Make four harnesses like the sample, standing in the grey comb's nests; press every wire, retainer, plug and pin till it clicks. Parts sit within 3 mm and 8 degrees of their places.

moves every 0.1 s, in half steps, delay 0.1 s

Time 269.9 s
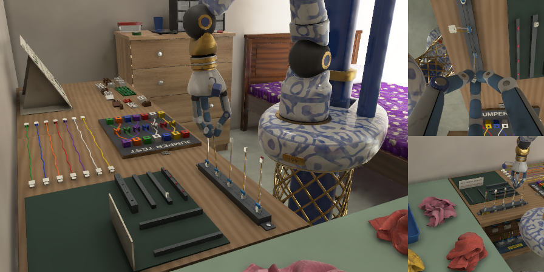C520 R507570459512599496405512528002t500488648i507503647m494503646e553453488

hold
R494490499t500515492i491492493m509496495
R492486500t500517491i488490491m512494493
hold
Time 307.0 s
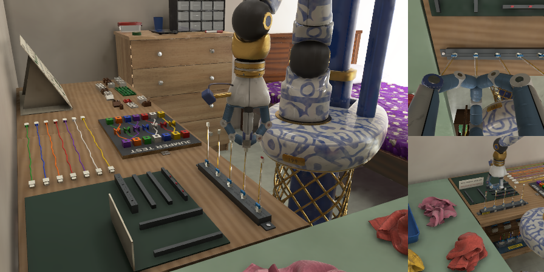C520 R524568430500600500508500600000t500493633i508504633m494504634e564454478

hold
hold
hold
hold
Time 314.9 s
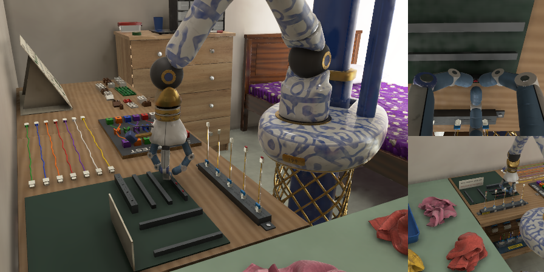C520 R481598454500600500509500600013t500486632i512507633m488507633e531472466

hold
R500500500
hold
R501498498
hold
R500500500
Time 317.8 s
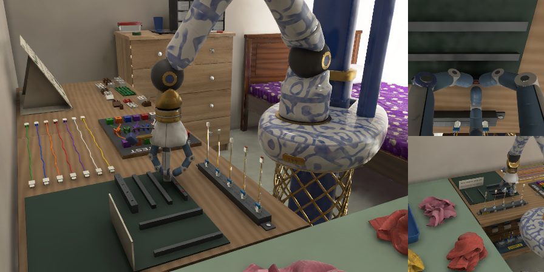C520 R481598453500600500508500600013t500486632i512507633m488507633e530472467

R500502500
hold
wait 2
Rt500505500i496497500m504497500
hold
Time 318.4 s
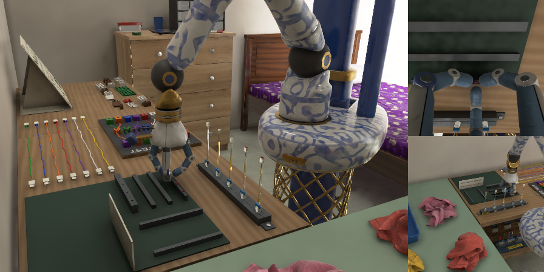C520 R481598453500600500508500600013t500486632i512507633m488507633e530472467

Ri495497500m504497500
Rt500504501i495498500m505497500
Rt500504501i495498500m505498500
Rt500505500m505498499
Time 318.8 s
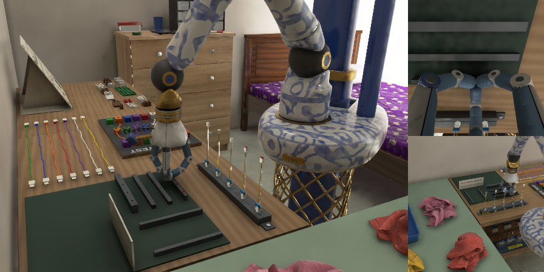C520 R481598453500600500508500600002t500491632i508504633m492504633e530472467

Rt500502498i497498497m503498497
Ri496497496m504498496
hold
hold
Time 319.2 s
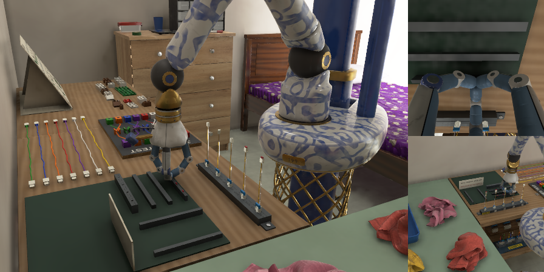C520 R481598453500600500508500600000t500492633i506504633m493504633e530472467

R500498500
R500492500
R500486500
R500484500
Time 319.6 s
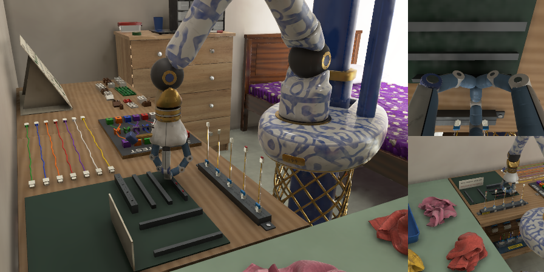C520 R481597453500600500508500600000t500492633i507504633m493504633e530472467

R500488500
hold
hold
hold
R509470488
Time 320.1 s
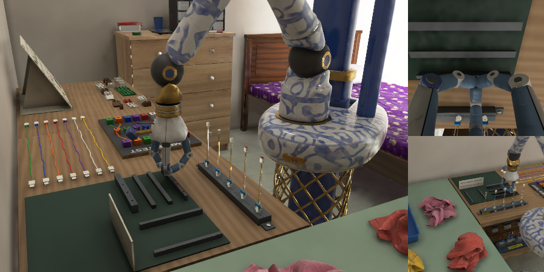C520 R481596453500600500508500600000t500492633i507504633m493504633e532471467

R522440472
R538422460
R549422456
R564426465
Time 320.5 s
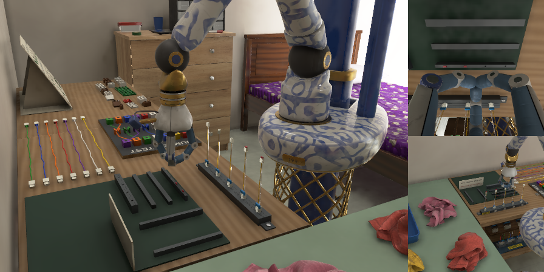C520 R486585449500600500508500600000t500492633i507504633m493504633e540465469

R579434477
R588438488
R589446494500500498500
R582456497
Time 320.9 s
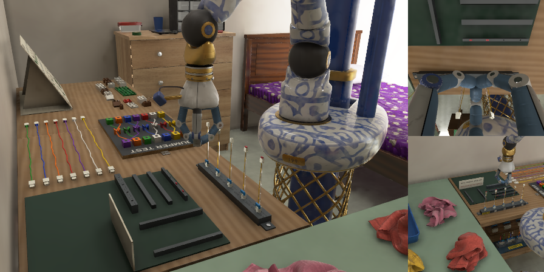C520 R501571443499600500508500600000t500492633i507504633m493504633e555457476

R572468500
R550494503
R528516504
R511518504
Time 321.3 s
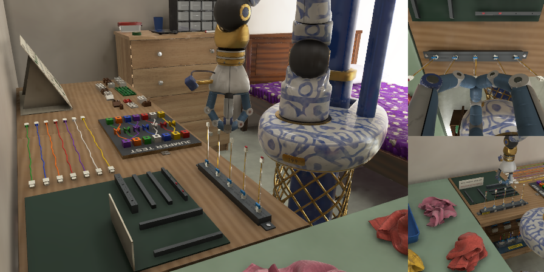C520 R516565443499600500508500600000t500492633i507504633m493504633e563452486

hold
hold
hold
R498504499
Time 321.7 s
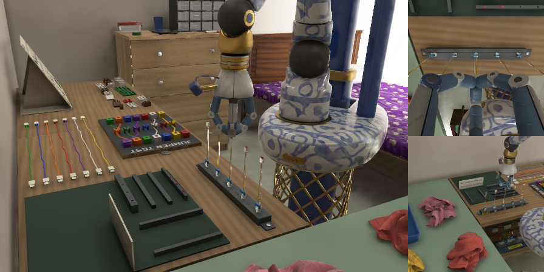C520 R517567443500600500508500600000t500492633i507504633m493504633e563452485

R497506497
R500506498
hold
R500502500
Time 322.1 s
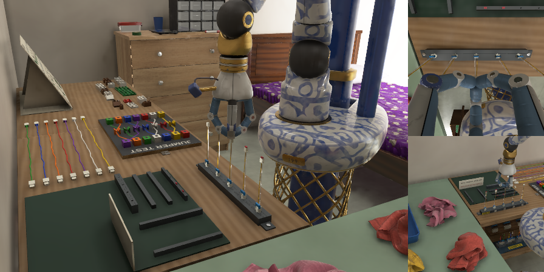C520 R517568443500600500508500600000t500492633i507504633m493504633e563452484

hold
hold
R500498500
R500496500
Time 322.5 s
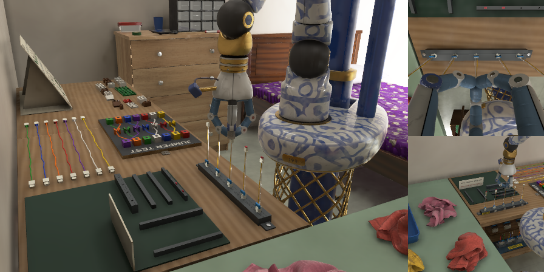C520 R517568443500600500508500600000t500492633i507504633m493504633e563452484

hold
hold
hold
hold
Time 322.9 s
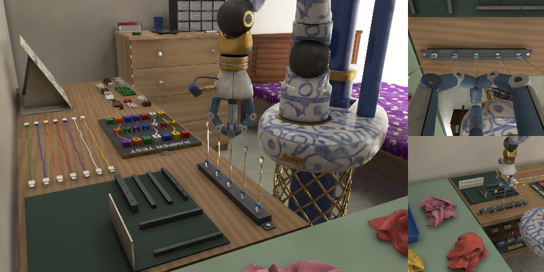C520 R517567443500600500508500600000t500492633i507504633m493504633e563452484

R500498500
hold
hold
hold
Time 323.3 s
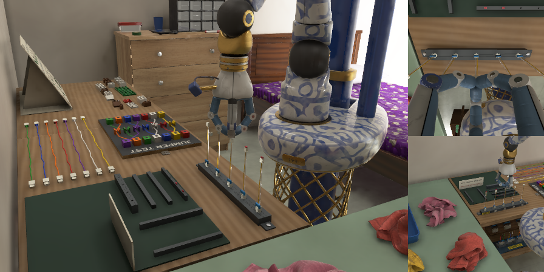C520 R517567443500600500508500600000t500492633i507504633m493504633e563452484

hold
R500502502
R501506504
hold
hold
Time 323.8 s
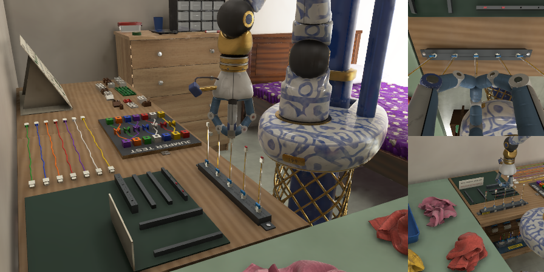C520 R517568443500600500508500600000t500492633i507504633m493504633e563452484

hold
hold
hold
R500502500
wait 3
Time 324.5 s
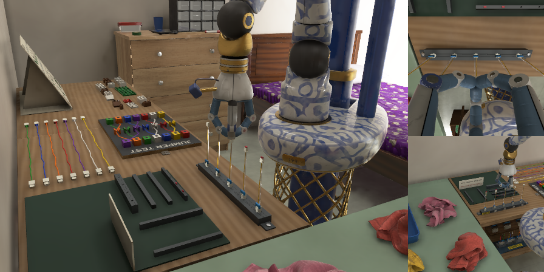C520 R517568443500600500508500600000t500492633i507504633m493504633e563452484

R500502500
R500504500
R500506500
R500508500
hold
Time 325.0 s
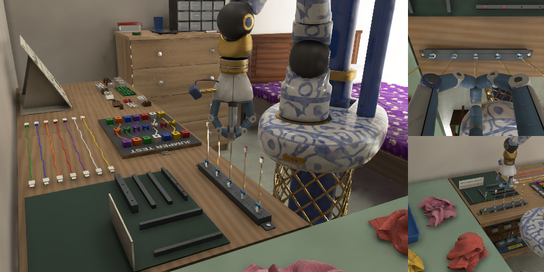C520 R517569443500600500508500600000t500492633i507504633m493504633e562453484

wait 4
R500502500
R500498500t500502499i497498498m503498498
Rt500501500i499499500m501499500
Rt500499500i501500500m499500500
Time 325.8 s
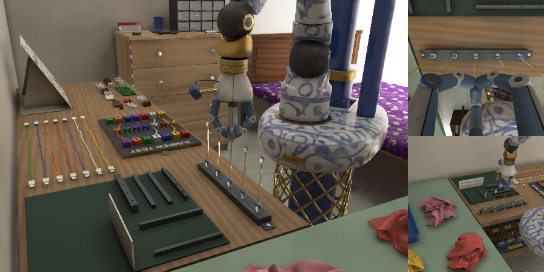C520 R517569443500600500508500600000t500492633i507504633m493504632e562453484

Rt500497500i503502500m497502500
Rt500494500i505503500m495503500
hold
Ri503502500
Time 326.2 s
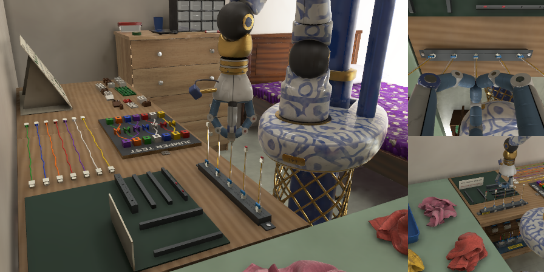C520 R517569443500600500508500600006t500489633i509505633m491505633e562453484

hold
hold
hold
R478490501t500501500
R451484503500504500500
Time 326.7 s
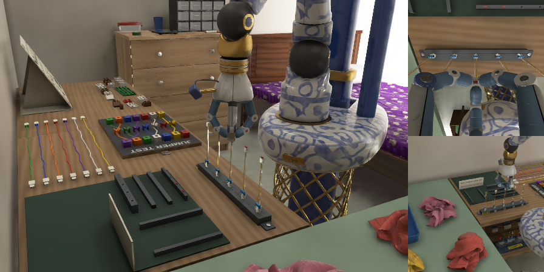C520 R517569443500600500508500600012t500485633i512507633m488507633e562453484

R425502503500508500500
R410530502500508500500
R414560502500508500500
R424580501500508502500
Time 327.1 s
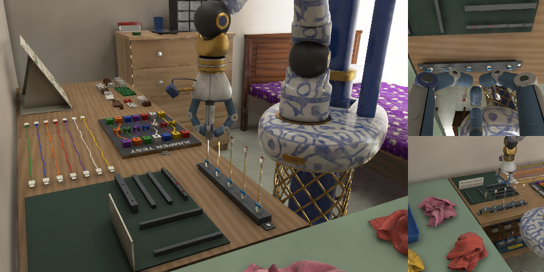C520 R503570444501600500512500599012t500486633i512507633m488507633e556456477

R434590501500506502500
R443592501499506502500
R457582502
R474566502
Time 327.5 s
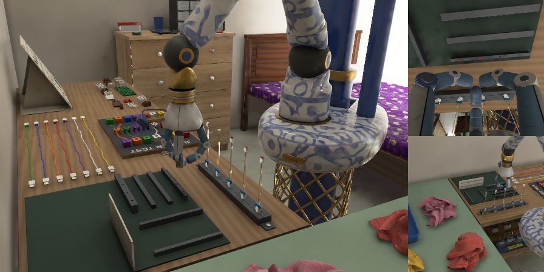C520 R489587444501600501517499599012t500486633i512507633m488507633e541467465

R488540501
hold
R500500500500502500500
hold
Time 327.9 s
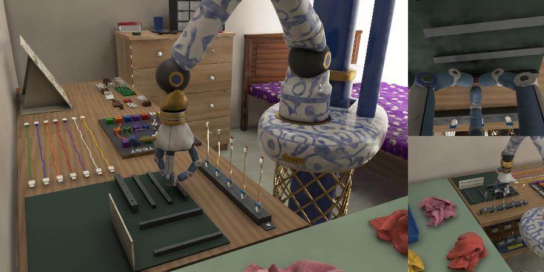C520 R485597444500600500518500598012t500486633i512507633m488507633e535472462

hold
R502502500500494500500
R502506500500488502500
R500510500499486502500
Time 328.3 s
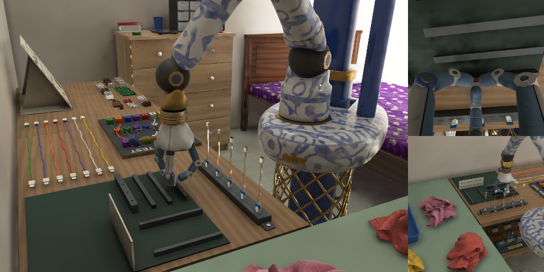C520 R485597444501600500517500599012t500486633i512507633m488507633e535472461

R500510500498486500500
hold
hold
hold
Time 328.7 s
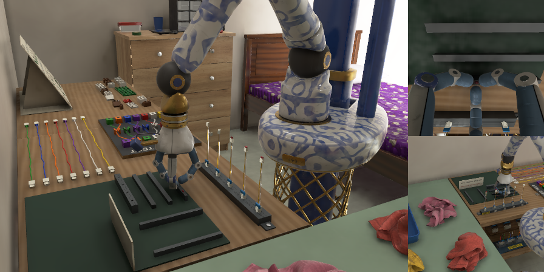C520 R485598444500600500508500600012t500486633i512507633m488507633e534473462

R500498502
R503496503
R503498503
R500502500
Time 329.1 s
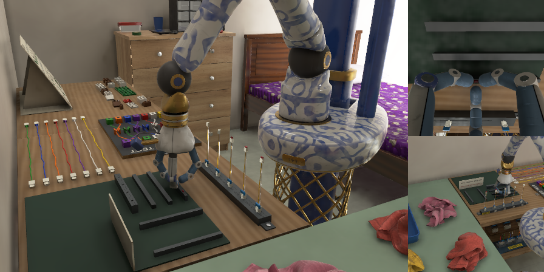C520 R486598445500600499508500600012t500486633i512507633m488507633e534473462

hold
hold
R500500502
hold
hold
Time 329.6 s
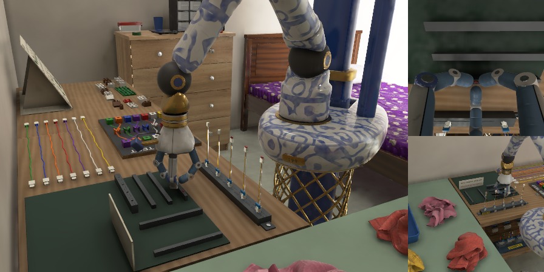C520 R486599445500600500508500600012t500486633i512507633m488507633e534473462

hold
R500496498
hold
hold
R500502500
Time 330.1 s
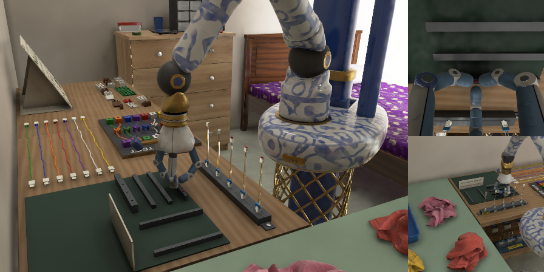C520 R486598444500600500508500600012t500486633i512507633m488507633e534473462

hold
R500502500
hold
hold
Rt500503500i497498500m503499500
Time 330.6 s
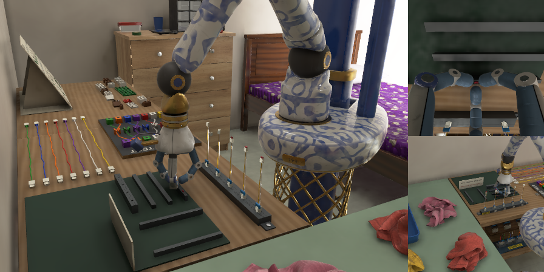C520 R486599444500600500508500600012t500486633i512507633m488507633e534473462

Rt500505500i495497500m505497500
Rt500505500
Rt500505500i495497500m505497500
Rt500505500i495497500m505497500
Rt500503498i496498497m504498497
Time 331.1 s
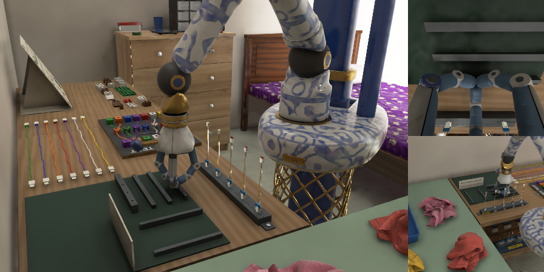C520 R486599444500600500508500600001t500492633i508504633m492504633e534473462

hold
hold
Rt500504498i495497497m504497497
R500494500
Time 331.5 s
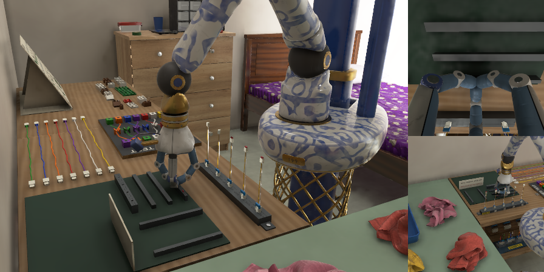C520 R486599444500600500508500600000t500492633i507504633m493504633e534473462

R500488500
R500484500e502490510
R500486500
R500492502
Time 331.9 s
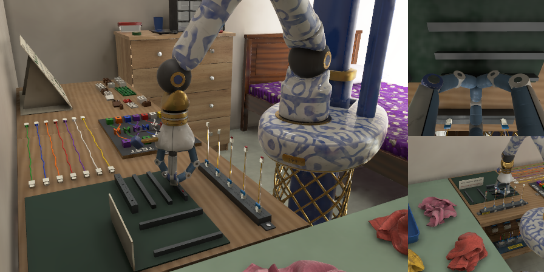C520 R486597444500600500508500600000t500493633i507504634m493504633e535472463

hold
R500498500
hold
R502494501
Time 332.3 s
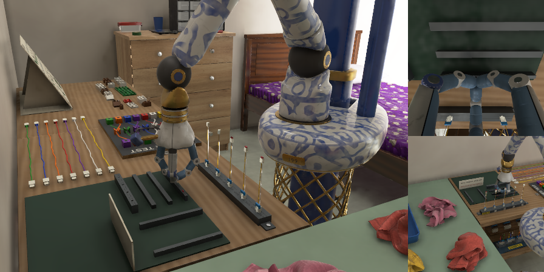C520 R486595444500600500508500600000t500493634i507504634m493504633e535471464

R512470518
R523440536
R533422552
R541418562502500500500
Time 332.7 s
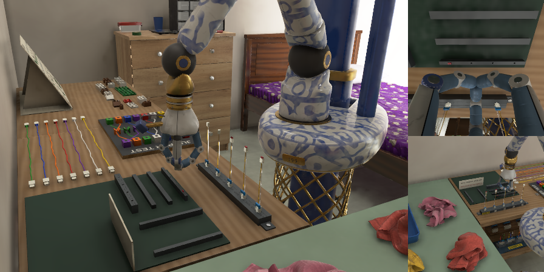C520 R489587449500600499508501600000t500493634i507504634m493504633e539466468

R545416568
R545416568
R543424562
R539438554
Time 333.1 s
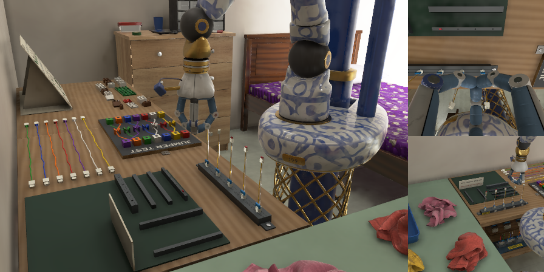C520 R498570463499600500508501600000t500493634i507504634m493504633e553454483

R531476538
R521510522
R510516508
R505506503501500498500
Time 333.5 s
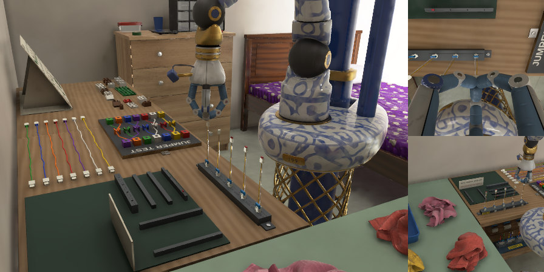C520 R504567470500600500508500600000t500493634i507504634m493504633e561451494

hold
hold
R500504498
R500508498
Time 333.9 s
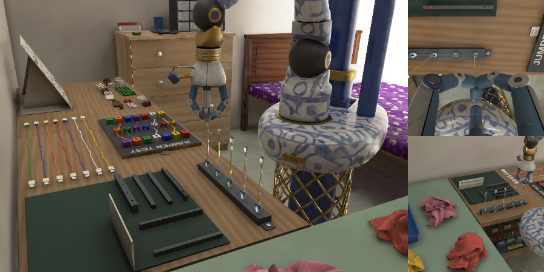C520 R505567470500600500508500600000t500493634i507504634m493504633e561451493

hold
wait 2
R500500500
R500502500
hold
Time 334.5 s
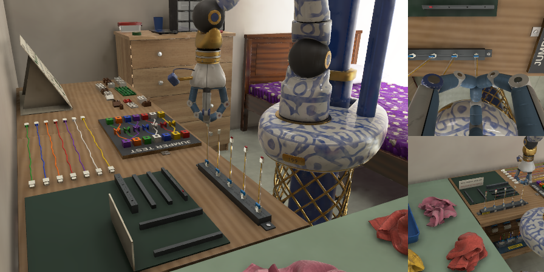C520 R505568470501600501508499600000t500493634i507504634m493504633e560451492

hold
hold
R500502500
R500504500
R500506500
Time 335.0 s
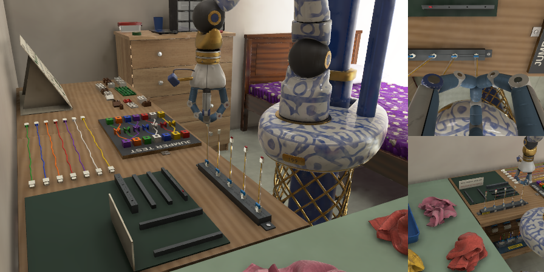C520 R505568470500600500508500600000t500493634i507504634m493504633e560451492

R500508500
hold
Rt500503498
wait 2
R500502500
R500500500t500503499i497498498m503498499
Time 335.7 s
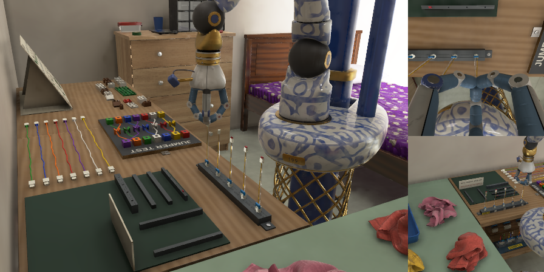C520 R504569470500600500508500600000t500492633i507504633m493504633e559451492

R500500500t500501499i499499499m501499499
Rt500499500i501500500m499500500
R500500500t500498500i501501500m499501500
Rt500496500i503502500m496502500
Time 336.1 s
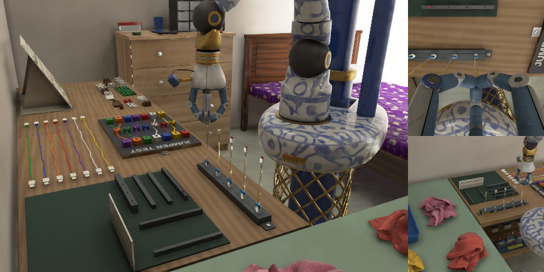C520 R504569470500600500508500600000t500492633i507504634m493504633e560451492

Rt500494499i505503499m495503499
hold
hold
hold
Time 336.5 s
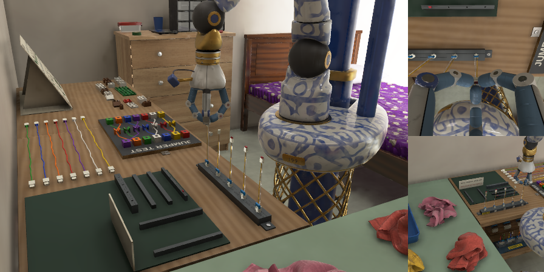C520 R504569470501600500508499600011t500486633i511507633m489506632e559451492

hold
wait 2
R506486490500508500500t500499500i501500500m499501500
R513474476500516500500
R521480458500528502500
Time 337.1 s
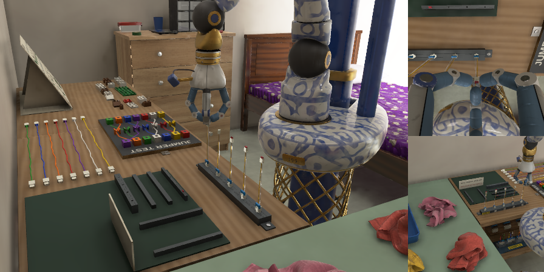C520 R505568469501600501510499599013t500485632i513507633m487507632e560451492

R527496447500536500500
R525506449500534500500
R522510460500528500500
R513508476
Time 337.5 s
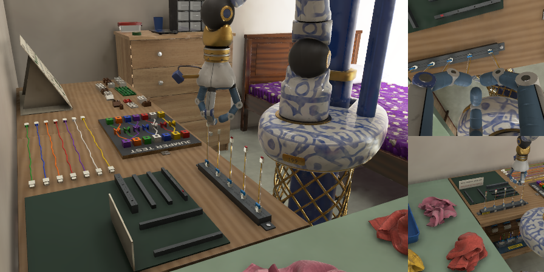C520 R509566460500600501532499595015t500485632i513507633m487508632e562451491

hold
hold
hold
R499510502
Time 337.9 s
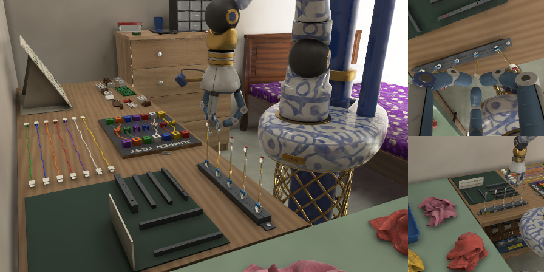C520 R511567457500600501538499592015t500485632i513507633m487508632e562451490

R499520502498502499500
R499526502
R500526500
R500526500
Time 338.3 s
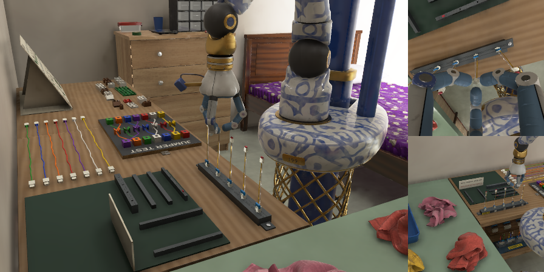C520 R511570457501600500539500592015t500485632i513507633m487508632e560452488

R500524500
R500514500
hold
hold
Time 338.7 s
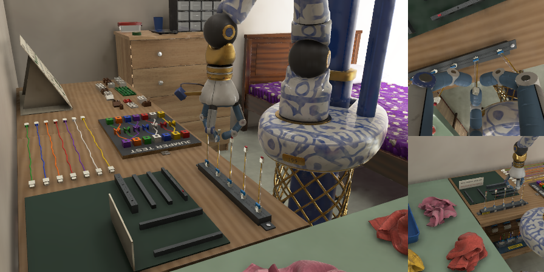C520 R511575457501600500539500592015t500485632i513507633m487508632e558453484

hold
Rt500505500i495498500m504498500
hold
Rt500505500i495498500m504498500
Rt500505500i495497499m504497500
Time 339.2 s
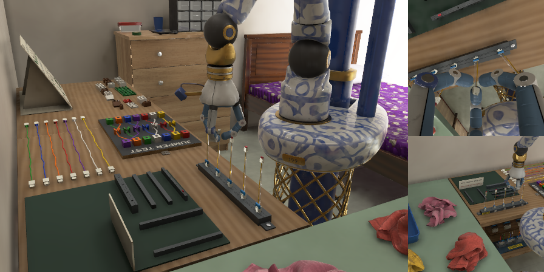C520 R511575457501600500539500592009t500488633i510506633m489507633e558453484

Rt500504500i495497500m504497500
Rt500505500m504497500
Rt500500499i499499499m501500499
Rt500502498i497498497m503498497
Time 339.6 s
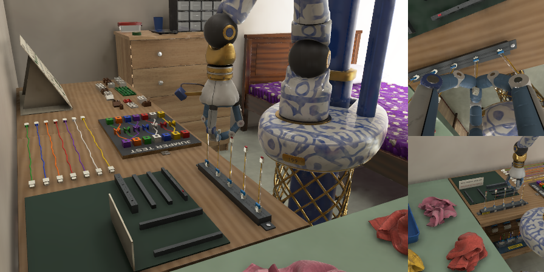C520 R511575457501600500539500592000t500492633i506504634m492504633e558453484

Rt500502497i496497495m505497495
Rt500503498i496498496m504497496
Ri496498497m505497497
hold
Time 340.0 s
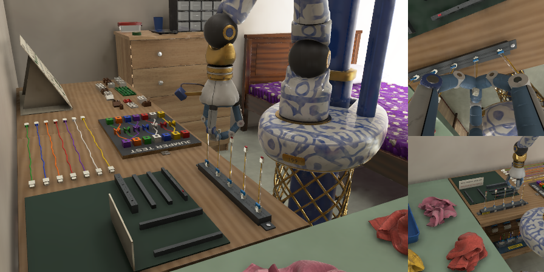C520 R511575457501600500539500592000t500493632i506503632m493504632e558453484

hold
R498500500i496499497
R496500501499500496500
R494500501499500494500
R494500501
R496500501499500496500
